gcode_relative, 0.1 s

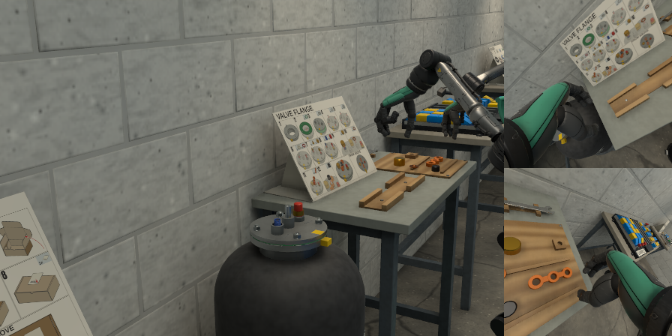R 476 -197 109, -1 0 -100, 80 -60 -1, 34, tips 15 22 125, 24 71 125, 6 71 126, -10 40 66, -21 39 59. L 339 400 231, 0 -1 -100, -99 -17 1, 44, tips 15 -17 125, 24 -76 125, 6 -77 125, -10 -40 66, -22 -39 60. Base. Camera -521 1813 567, 69 -68 -26, -71 -71 -3

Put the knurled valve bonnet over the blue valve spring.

T1 G91 G1 X3.3 Y4.0 Z-1.2 A0.0 B0.0 C0.0 S35.9
T1 M100 (thumb) -0.1 -1.6 -0.1
T1 M100 (index) 0.0 2.4 0.0
T1 M100 (middle) 0.5 1.8 -0.1
T2 G91 G1 X0.0 Y0.0 Z0.0 A0.0 B0.0 C0.0 S44.1
